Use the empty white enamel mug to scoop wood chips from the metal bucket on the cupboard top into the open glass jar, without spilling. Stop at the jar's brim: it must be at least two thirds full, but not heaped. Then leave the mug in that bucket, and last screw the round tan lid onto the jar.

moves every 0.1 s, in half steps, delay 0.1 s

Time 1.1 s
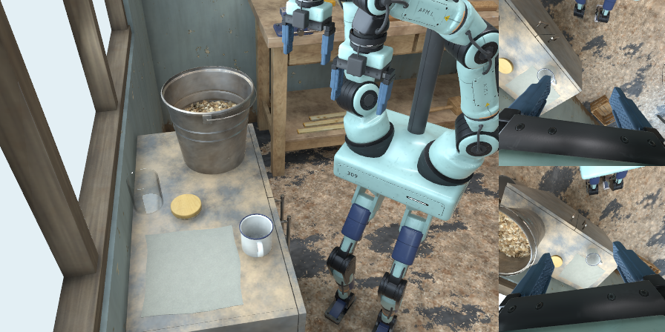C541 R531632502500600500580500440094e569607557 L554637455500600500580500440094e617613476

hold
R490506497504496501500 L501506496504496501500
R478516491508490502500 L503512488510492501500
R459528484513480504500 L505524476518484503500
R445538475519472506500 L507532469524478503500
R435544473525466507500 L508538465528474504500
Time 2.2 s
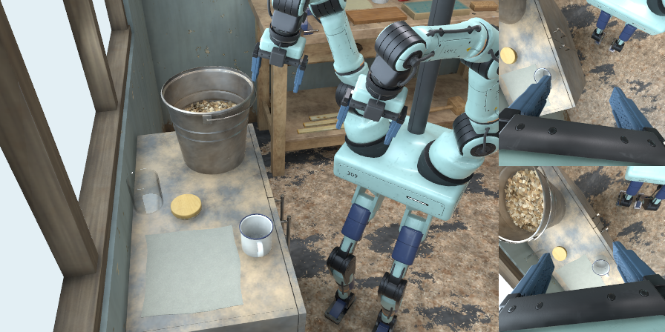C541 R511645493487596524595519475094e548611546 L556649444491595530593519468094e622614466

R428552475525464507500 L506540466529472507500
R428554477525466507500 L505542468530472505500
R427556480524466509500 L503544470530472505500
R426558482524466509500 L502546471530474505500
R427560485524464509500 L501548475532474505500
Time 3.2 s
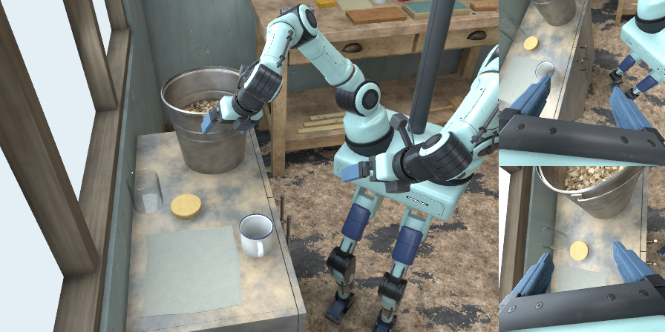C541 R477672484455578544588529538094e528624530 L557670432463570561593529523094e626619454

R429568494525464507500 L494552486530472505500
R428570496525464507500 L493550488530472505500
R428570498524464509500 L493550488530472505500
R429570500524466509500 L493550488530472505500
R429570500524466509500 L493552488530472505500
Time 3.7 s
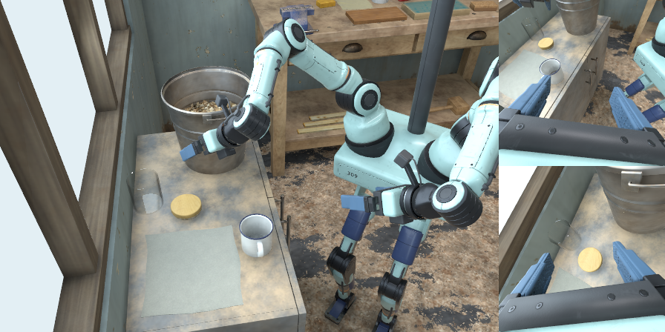C541 R458690483437564543569523568094e519634527 L555683429445551566583523551094e626623447

R430572503525464507500 L493552488530472505500
R432572503525464507500 L494552486530474505500e485526475
R434572506524464509500 L496552486530474505500e483528474
R433574507524466509500 L494552484530472505500
R435574508524464509500 L494552484529472507500
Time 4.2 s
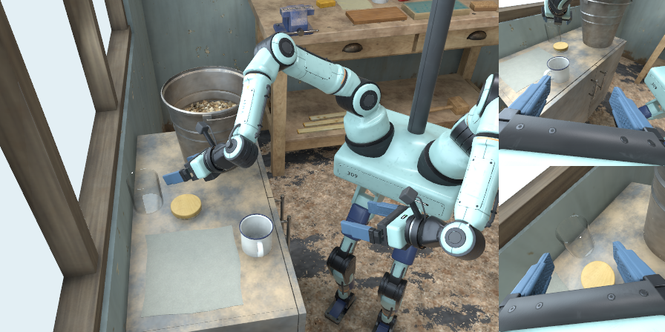C541 R444705484423553536548512587094e514640526 L554694426431534564570512570094e623628442

R441566508522468509500e474542505 L496546484527476506500
R453554505519474506500 L498538487522480504500
R470536504512484503500 L499524489514486502500
R485516502 L497512495
R496502501 L501504498502498501500
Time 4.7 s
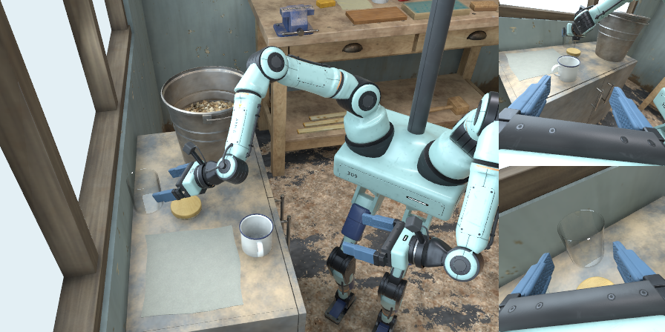C541 R433718485414544527530500596094e509649526 L553702423420521556557501582094e622635436

R500500500500498500500
hold
hold
hold
Re504496493
Re511486483
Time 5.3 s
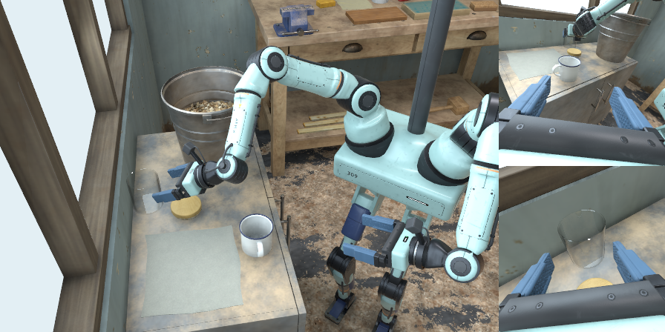C541 R433718485414544526528500596094e509649526 L553703423420521556557500582094e622635436

Re519480472
Re522478467
R500500500e524480467
Re524482467
Re524482467
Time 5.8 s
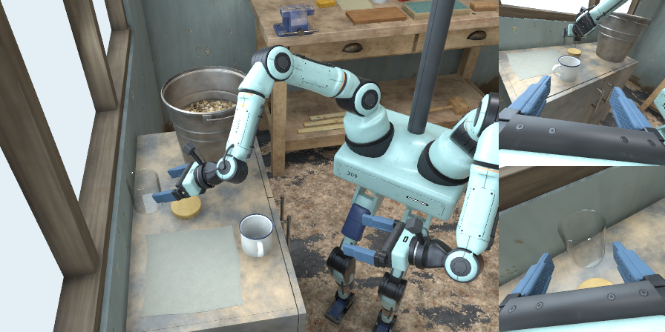C541 R433718485414544526528500596094e512645520 L553703423420521556557500582094e621635436

Re525484466
hold
hold
hold
hold
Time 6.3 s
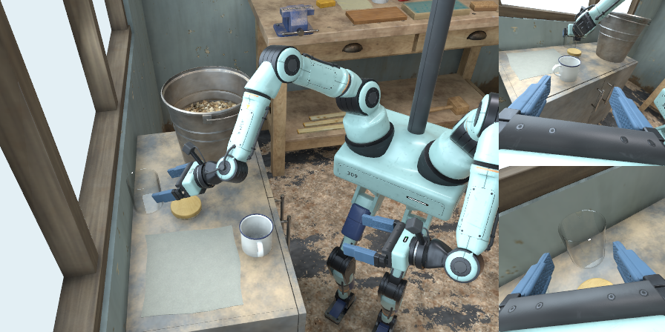C541 R433718485414544526528500596094e517642515 L553703423420521556557500582094e621635436

hold
R490508507500496500500
R477516514499490502500
R460526524499484502500
R453532524500482500500
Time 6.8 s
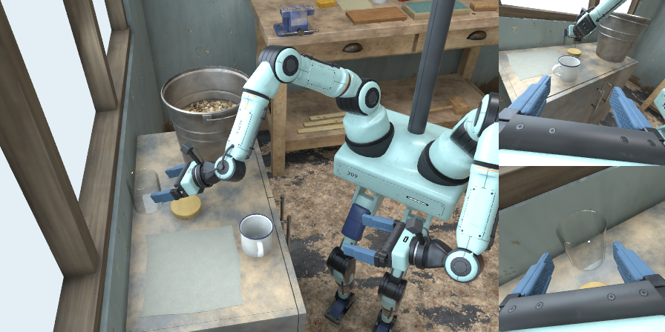C541 R430720487413544522525500597094e516643516 L553703423420521556557500582094e621635436

R452530521500486500500
R460524515
R466518511
R469516507
R469516506
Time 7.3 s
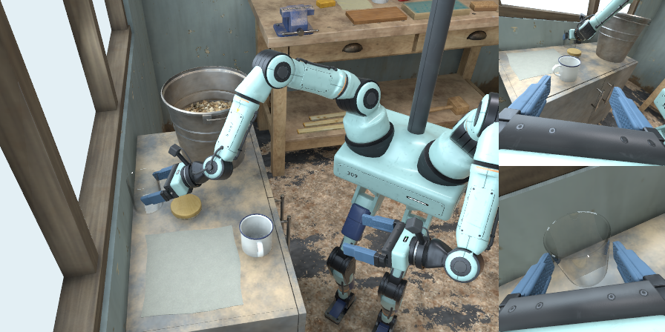C541 R420726491411543516518500598094e511648518 L553703423420521556557500582094e621635436

R472516504
R476514503
R480510503
R489506501
R496502501
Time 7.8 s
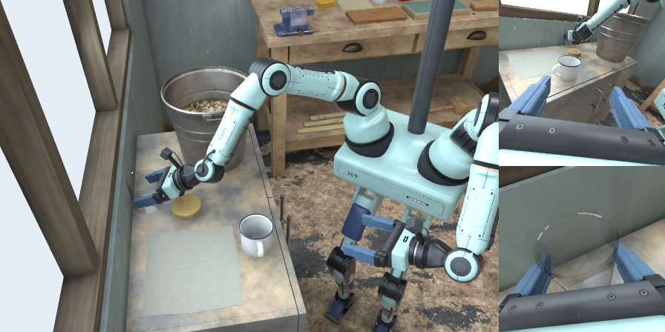C541 R415729491411543516517500598094e510652517 L553703423420521556557500582094e621635436

hold
R500500500500500500460
R500500500500500500460
R500500500500500500460
R500500500500500500490
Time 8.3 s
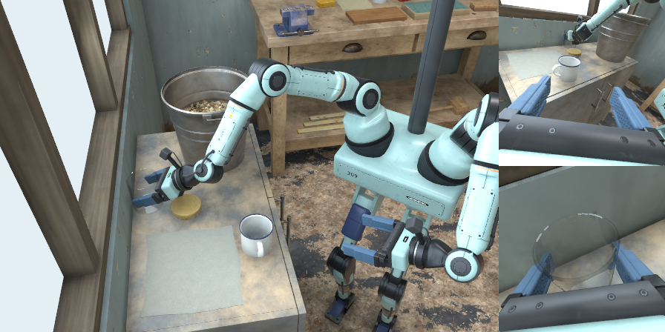C541 R414729491411543516518500598091e509653517 L553703423420521556557500582094e621635436

R500498500500500500490
R502490501500500500490
R506478500
R515460500 L500500500
R528446498
R552442492500498500500
R575446485500494500500
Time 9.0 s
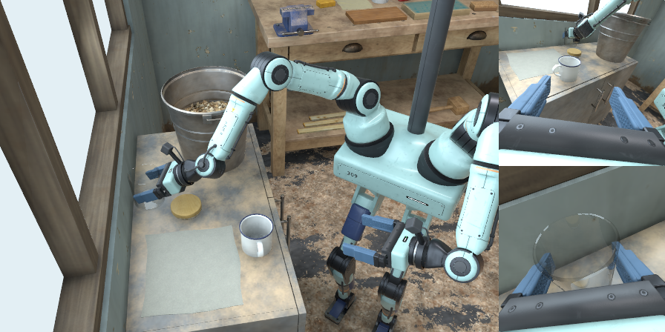C541 R418722491411544516517500598091e513645519 L553703423420521556557500582094e621635436

R594456480500492500500
R602464478500492500500
R609474478500494500500
R613482479500494500500
R616494480500494500500
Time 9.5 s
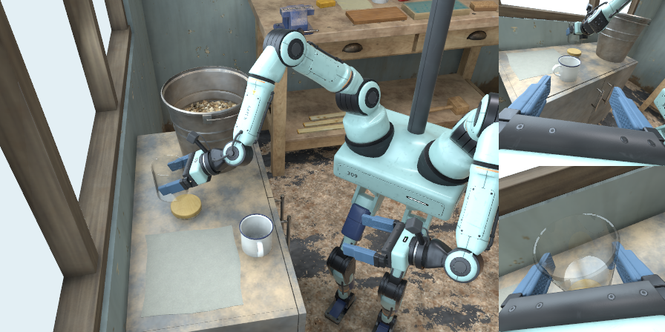C541 R437714487411544511512500599091e521633522 L553703423420521556557500582094e621635436

R616506480500492500500
R614518479500492500500
R608524482501494502500
R599528483502496501500
R592532485500496500500
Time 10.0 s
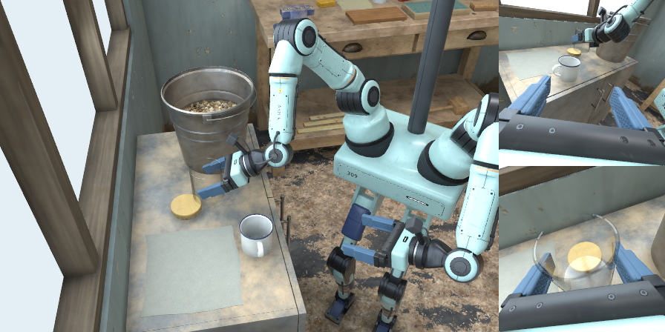C541 R466716483410543505506500600091e527628520 L553703423420521556557500582094e621635436

R579542486500496500500
R569552487
R542550493
R520538497
R502526501
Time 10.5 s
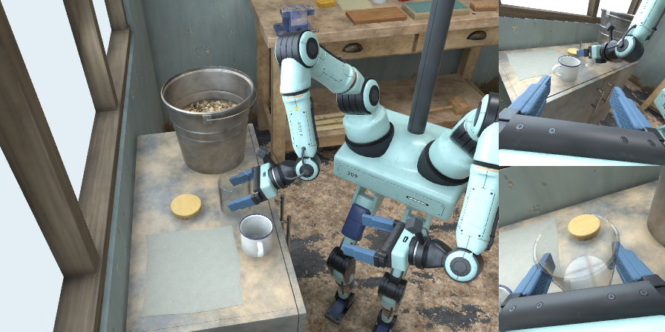C541 R481726480410543503504500600091e526634510 L553703423420521556557500582094e621635436

R500518500
R500510500
hold
hold
hold
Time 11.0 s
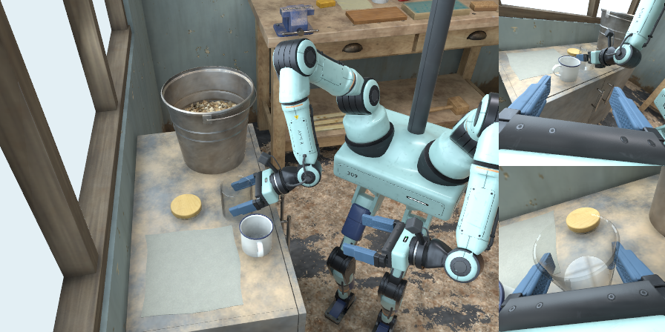C541 R481729480410543503504500600091e525636509 L553703423420521556557500582094e621635436

R500502500500500500510
hold
R502500501
R508492500
R517484499
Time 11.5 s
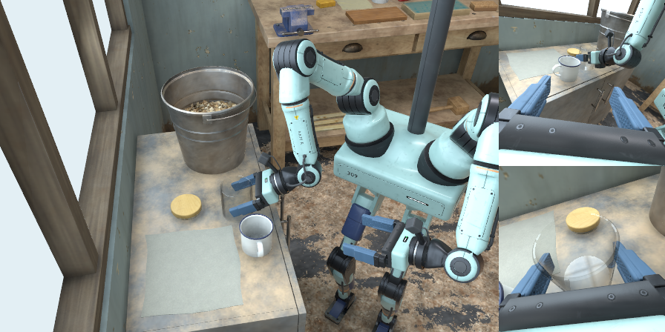C541 R481729480410543504504500600094e525636509 L553703423420521556557500582094e621635436

R528472498
R536460498500498500500
R544440498500496500500
R549424496500492500500
R547422481500482500500
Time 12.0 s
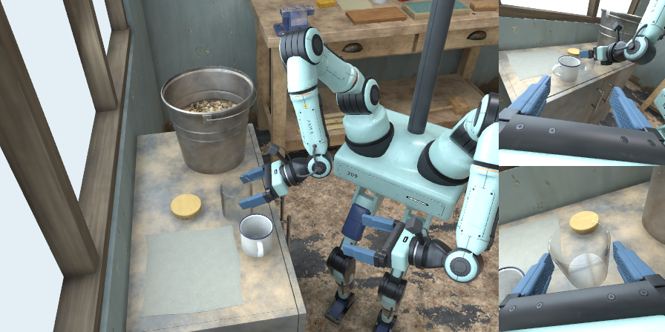C541 R490718480410543501501500600094e531627514 L553703423420521556557500582094e621635436

R542432462501470498500
R531454444501462498500
R524474434501458498500
R521494429500458500500
R521508427500458500500
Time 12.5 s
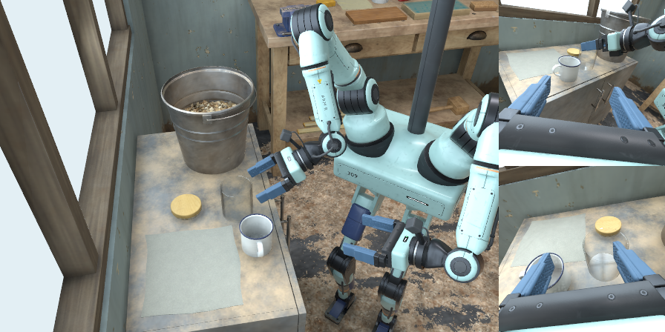C541 R497708469413544479476500597094e536620522 L553703423420521556557500582094e621635436

R525524428501456498500
R524534432501458498500
R521536442501464498500
R518530453500472500500
R510518472500482500500
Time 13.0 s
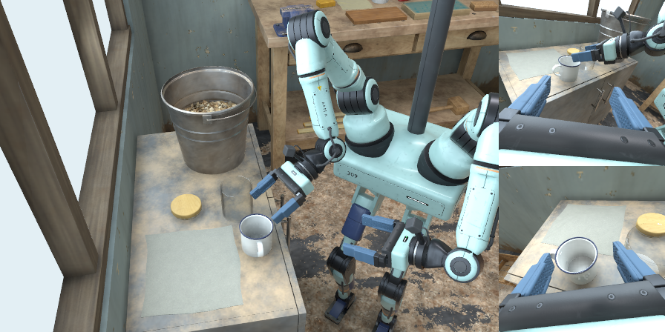C541 R503715453425545452446500584094e534624518 L553703423420521556557500582094e621635436

hold
hold
hold
R500510500497500503500
R500524500494500507500
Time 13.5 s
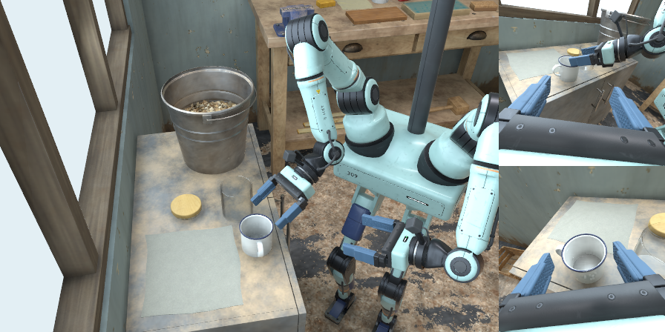C541 R504716451427544449443500582094e533625517 L553703423420521556557501582094e621635436

R498542501490500512500e468554451
R496550499489500517500
R491550495489500516500
R484540489490498514500
R479528486493498508500
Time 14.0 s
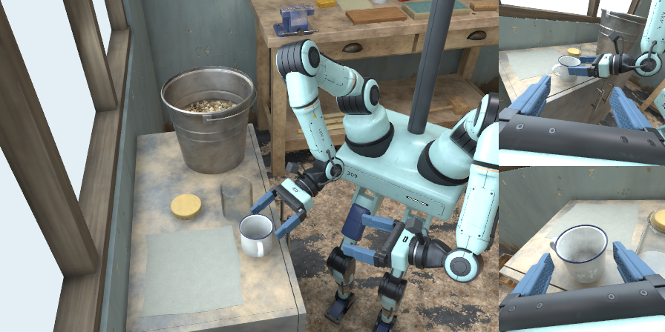C541 R502726451423532445442500582094e526639505 L553703423420521556557500582094e621635436

R477522485496500505500
R477516485497500503500
R477514485
R481510488499500502500
R484508489499500502500
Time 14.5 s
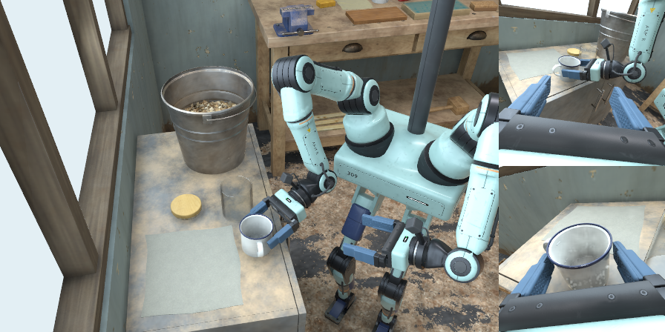C541 R497730447422528445442500582094e524644502 L553703423420521556557500582094e621635436

hold
R497502497
hold
R500500500500500500460
R500500500500500500460
R500500500500500500460
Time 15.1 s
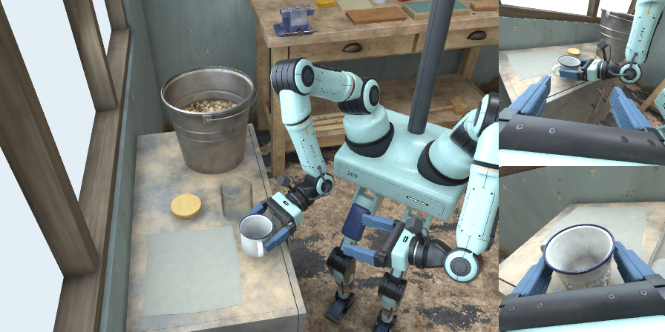C541 R496730446422528444442500582092e524645501 L553703423420521556557500582094e621635436

R500500500500500500490
R500498500500500500490
R500486500498502499490
R500468500499502498500
R501446498499502498500
R500430500499504496500
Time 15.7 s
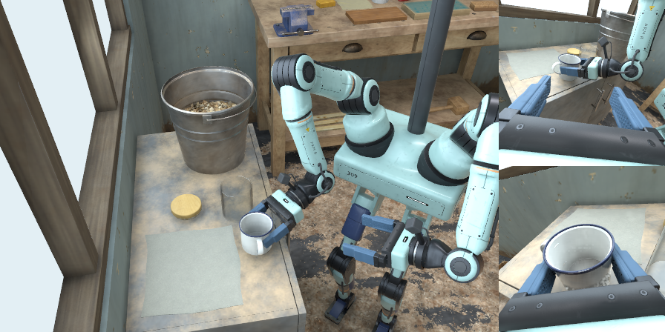C541 R496727446421528445443501582081e524643502 L553703423420521556557500582094e621635436

R499416502496506493500 L500500500
R498406506491510487500
R494406513489516480500
R492410519487522473500
R493420523484526468500
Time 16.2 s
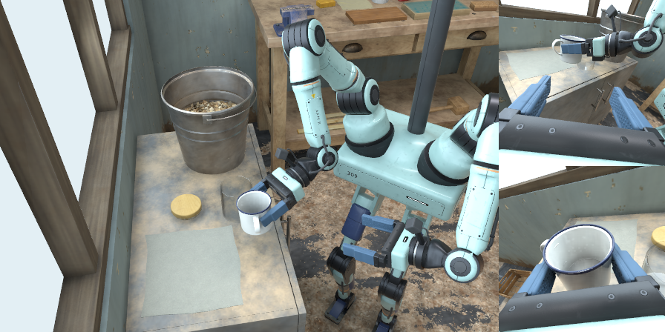C541 R495706449420535451452513587081e533624520 L553703423420521556557500582094e621635436

R493430525485526466500
R489436530485526466500
R486438533484526468500
R484438539482526468500
R483442543484526468500
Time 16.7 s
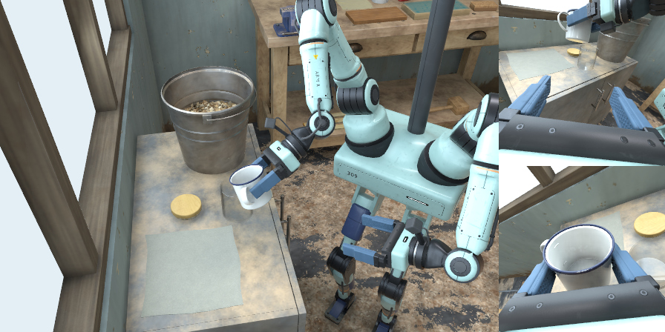C541 R492690456423551462478534591081e542614537 L553703423420521556557500582094e621635436

R480446548484526468500
R478450552484526468500
R476452553484526468500
R478454554484526468500
R478456554485526466500
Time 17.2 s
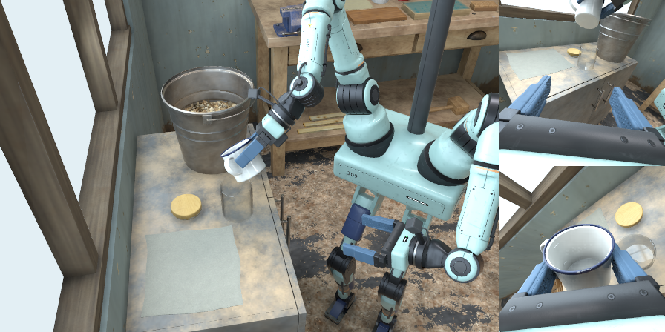C541 R487679467431566470507547588081e549611551 L553703423420521556557500582094e621635436

R477458556483526466500
R477458558482524468500
R477460558484524468500
R477462558484526468500
R477466558485526466500
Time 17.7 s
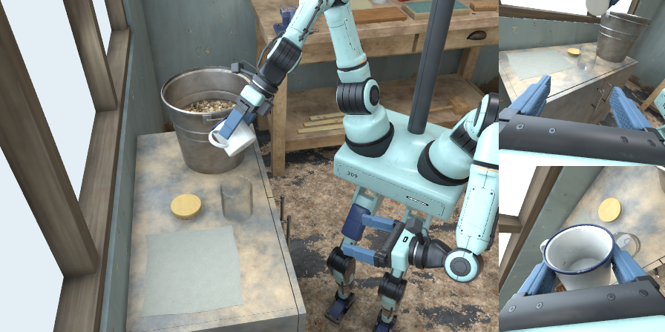C541 R482669481444579473537552577081e554610559 L553703423420521556557500582094e621635436

R476468562485526466500
R475470564485526466500
R475472564484526468500
R475474564484526468500
R473476565484526468500
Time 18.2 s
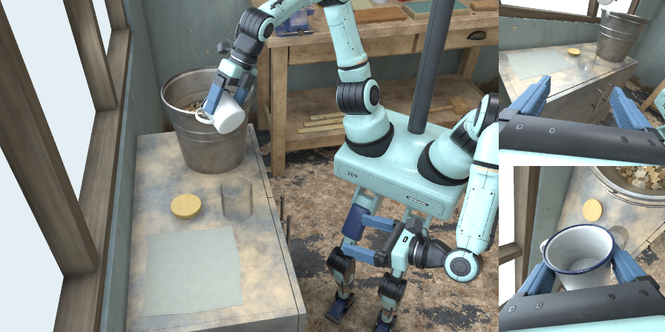C541 R476662495461588473564547560081e554611562 L553703423420521556557500582094e621635436

R472478567484526468500
R472484567484526468500
R471488569484526468500
R471492569484526468500
R471496569484524468500
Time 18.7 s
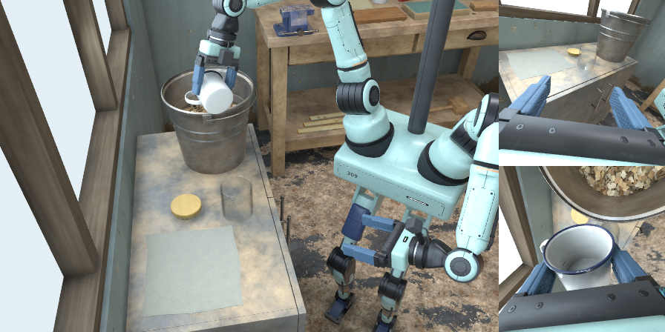C541 R470659511479592467586534539081e550612560 L553703423420521556557500582094e621635436

R471502569485524466500
R471508569485526466500
R469510570484526468500
R471512569484526470500
R474510559487522473500
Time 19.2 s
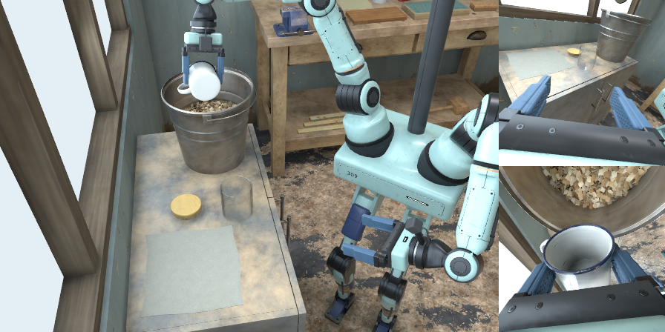C541 R463660525494591460597515520081e543614553 L553703423420521556557500582094e621635436

R481508544490516478500
R489504524493508488500
R495502511497504495500
hold
R502498501
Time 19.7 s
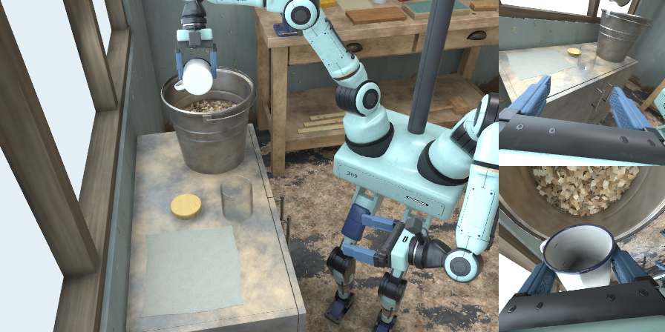C541 R460661533501589454599504510081e533619548 L553703423420521556557500582094e621635436

hold
R501502498
R504524499496500499500
R508548500494500498500
R514580502488498497500
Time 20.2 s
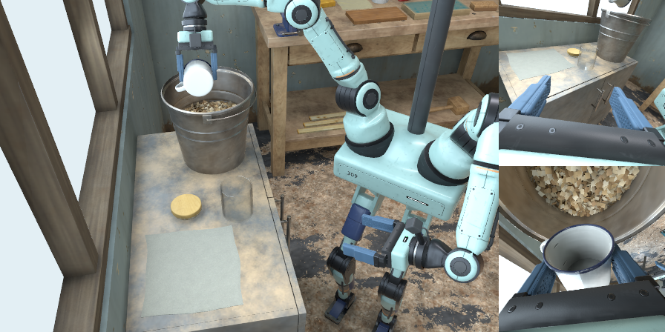C541 R461664533502588453599503510081e533619549 L553703423420521556557500582094e621635436

R516600501487498496500
R516614501487498494500
R516614503491498495500
R513606504
R509594505502498501500
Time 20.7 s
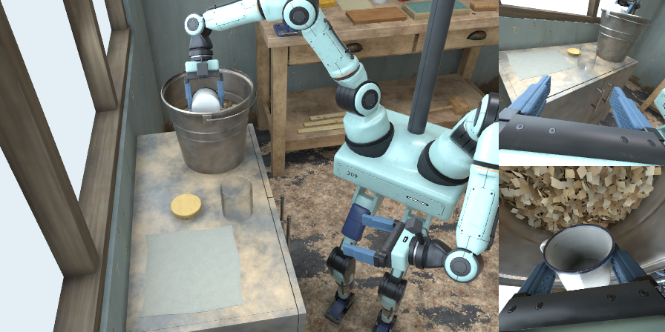C541 R464690533506584446599501511081e531620549 L553703423420521556557500582094e621635436

R505580506506500502500
R502572507510500503500
R500568506514500502500
R500570506518498501500
R498572506525498499500
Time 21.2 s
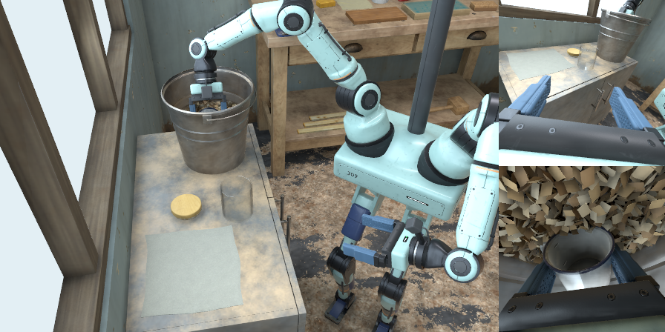C541 R465705534504587451599502512081e528622547 L553703423420521556557501582094e621635436

R497572510532500499500
R492562519539500501500
R488548526545502503500
R485534531546500505500
R484526535546500505500
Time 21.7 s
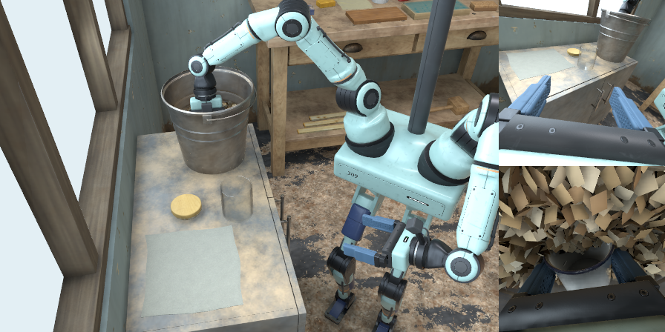C541 R463718538503598478599500512081e526624541 L553703422420521556557500582094e621635436

R487520538546500505500
R491516539549502504500e501506452
R495510538549504504500
R498502535549504502500
R499488531548502501500
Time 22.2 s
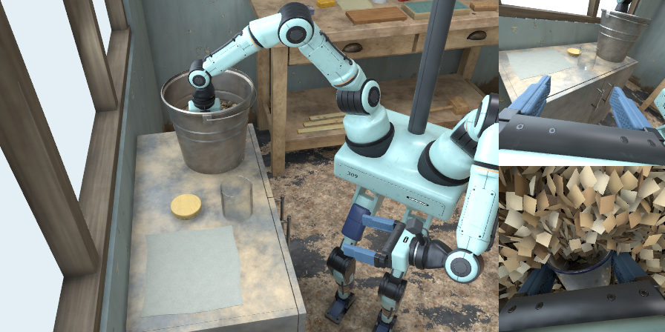C541 R461720543500600508599499512081e527625534 L553703422420521556557500582094e621635436

R498474527549502502500
R497454524549502502500
R496438520547504503500
R495416524545504503500
R496402528541504502500e519498464
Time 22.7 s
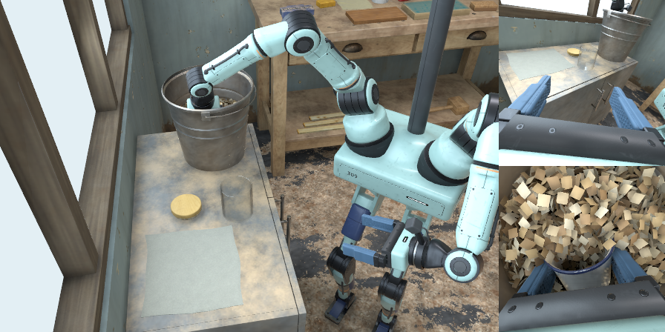C541 R461711548498590543600497509081e529626523 L553703423420521556557500582094e621635436

R497388532539506501500
R497382530537506502500
R497376524537504502500
R499370516538500505500
R501366511538498505500e524496476
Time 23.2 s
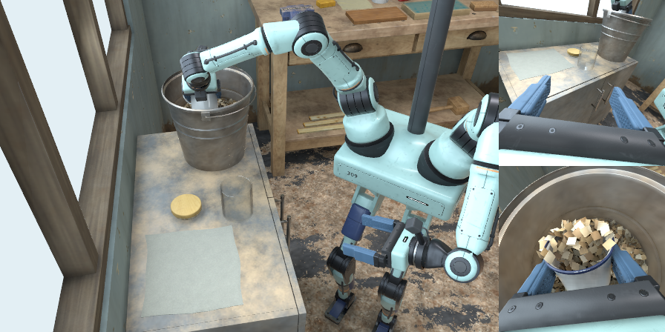C541 R460684554499573568600497505081e534624517 L553703423420521556557500582094e621635436

R502368507538498507500
R503386505532500505500
R501410504526500503500
R501448504516500503500
R499478502
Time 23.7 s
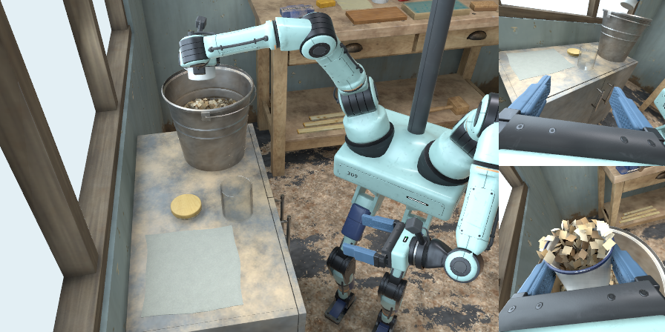C541 R461658556495554584600500506081e538624513 L553703423420521556557500582094e621635436

hold
hold
hold
hold
hold
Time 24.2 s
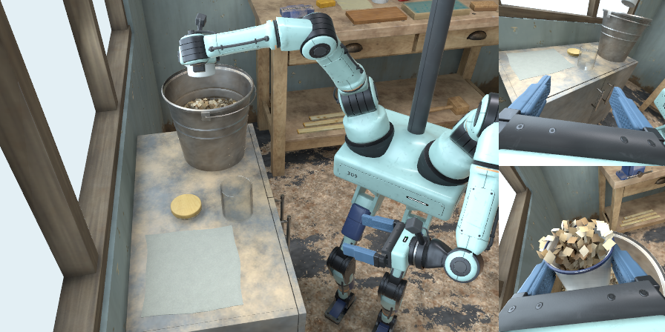C541 R461657556495552585600501506081e538624513 L553703423420521556557500582094e621635436

hold
R500498500
hold
R502498499501498496500
R514502487502488478500
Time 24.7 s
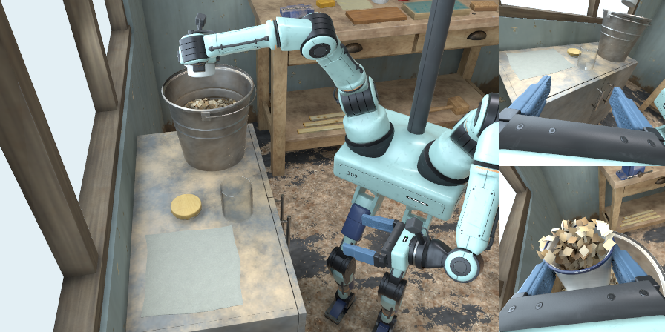C541 R461657556495552585600500506081e538624513 L553703423420521556557500582094e621635436

R529504473502474457500
R540506462504462437500
R543506460504456428500
R532506468504456428500
R519504478502462438500
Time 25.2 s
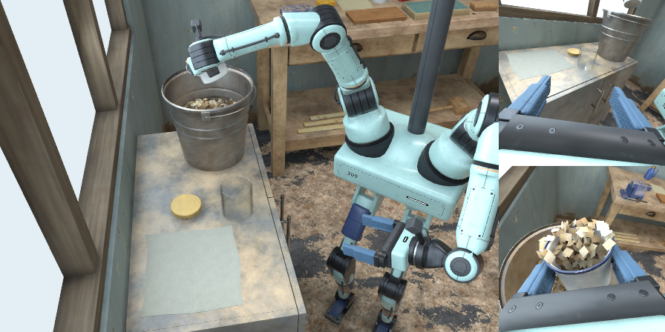C541 R468658549495552585584456532081e544619516 L553703423420521556557500582094e621635436

R510494472500484471500
R507484462499504504500
R502492486500504506500
R498508520501492488500
R497506516500496492500
